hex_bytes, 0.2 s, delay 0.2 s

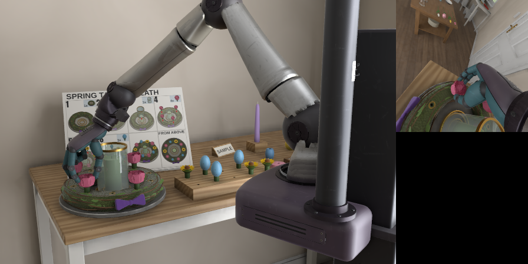R -302 374 1085, 0 100 0, -90 0 -43, 33, tips 16 21 124, 24 69 126, 6 68 126, -10 43 56, -22 41 51. Base. Camera 1273, 0 23 97, 100 1 0

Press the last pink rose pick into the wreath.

7F87F87388008008006F77FF76D7F57FA89F7F580189F7F68027EC8248027ED828800800800
